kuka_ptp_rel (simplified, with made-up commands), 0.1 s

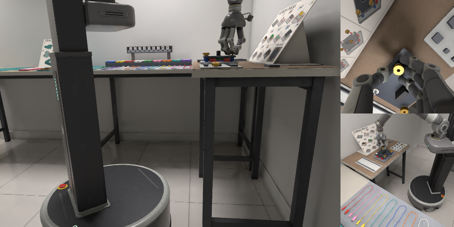R joints -12 53 -42 92 26 60 120, 634 -172 917, 0 0 -100, -100 2 0, 24, tips 0 -21 175, 30 15 176, 0 26 178, -30 14 176. Torso joints 815. Base. Camera -254 -997 909, 51 82 -26, 85 -53 -2

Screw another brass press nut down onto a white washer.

PTP_REL {A1 -1.70, A2 1.47, A3 -2.94, A4 0.13, A5 2.53, A6 1.58, A7 9.75}
GRIP(9.7)
